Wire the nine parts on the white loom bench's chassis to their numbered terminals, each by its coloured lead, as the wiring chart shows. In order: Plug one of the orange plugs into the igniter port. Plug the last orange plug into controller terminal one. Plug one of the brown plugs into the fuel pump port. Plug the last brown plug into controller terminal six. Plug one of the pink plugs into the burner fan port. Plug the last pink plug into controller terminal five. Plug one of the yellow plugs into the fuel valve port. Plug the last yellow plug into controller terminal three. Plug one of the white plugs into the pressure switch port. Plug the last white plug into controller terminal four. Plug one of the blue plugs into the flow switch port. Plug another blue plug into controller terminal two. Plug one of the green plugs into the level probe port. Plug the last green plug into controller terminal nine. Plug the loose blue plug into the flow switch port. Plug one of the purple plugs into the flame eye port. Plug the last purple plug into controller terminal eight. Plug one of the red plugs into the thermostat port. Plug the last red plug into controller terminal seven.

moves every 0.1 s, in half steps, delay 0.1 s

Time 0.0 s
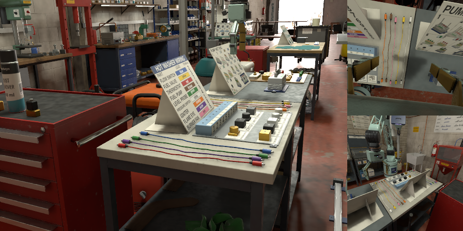C516 R582546713500600500540500592176e630402622

hold
B500503500
B500511500
B500522500
B500533500
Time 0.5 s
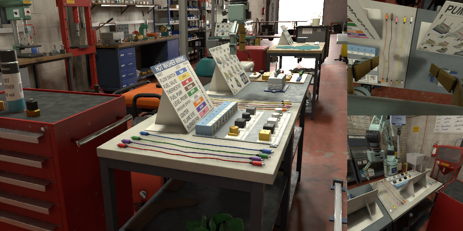C516 R581546710500600499540501592176e630403621

B500542500
B501550500
B501557500
B500562500
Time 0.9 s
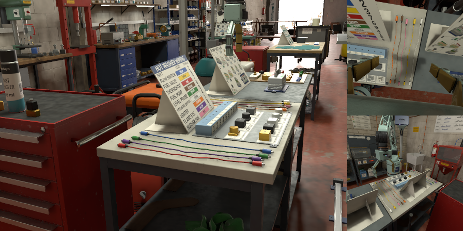C516 R572546690500600499540501592176e620403600

B500564500
B500565500
B500563500
B501560500
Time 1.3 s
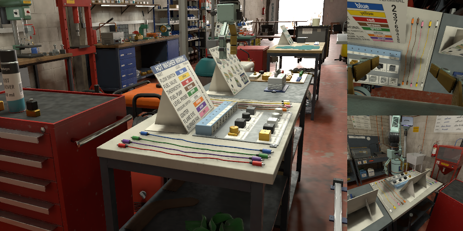C516 R561546665500600500540500592176e609402575

B501555500
B500549500
B500540500
B500530500
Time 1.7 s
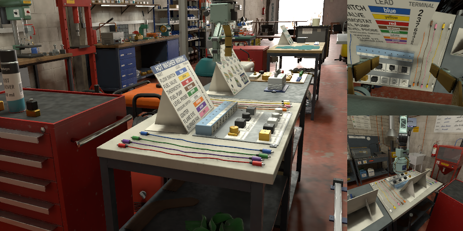C516 R553546648500600500540500592176e602402559

B500519501
B500508500
hold
hold
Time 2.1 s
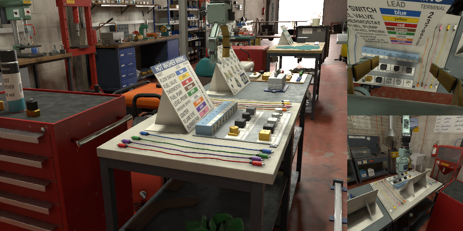C516 R551546642500600500540499592176e599402551

hold
hold
hold
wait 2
R500498500e501506496
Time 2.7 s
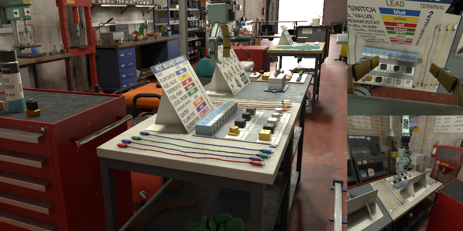C516 R551546642500600500540500592176e599402551

Re504510493
Re504516493
Re505518491
Re507524490
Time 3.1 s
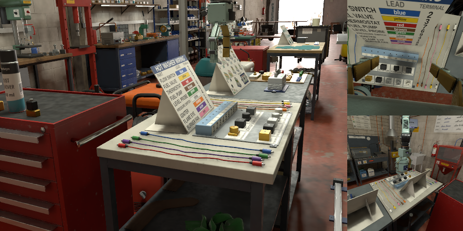C516 R551546642500600500540500592176e599404550

Re505528488
Re505530488
Re507530487
Re505532488
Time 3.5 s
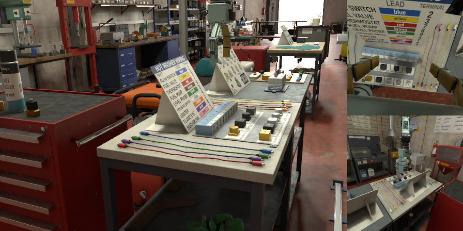C516 R551546642500600500540500592176e601411547

Re505532488
Re505534491
Re505534491
Re505532491
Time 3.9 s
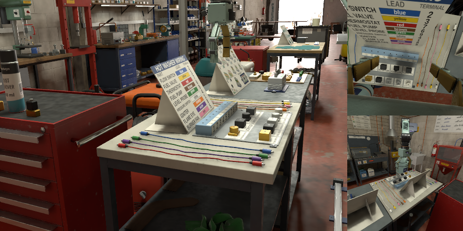C516 R551546642500600500540500592176e602416545

Re504528493
Re503524494
R500502500e501520496
Re501516499
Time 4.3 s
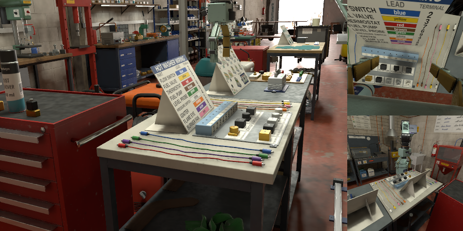C516 R551546642500600500540500592176e603423543

hold
hold
hold
hold
R522502496503498506500
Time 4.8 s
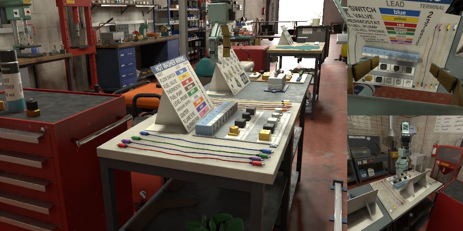C516 R551546642500600500540500592176e603424543

R543502491505498513500
R562498489508496524500
R560498490511494532500
R565496489513494536500
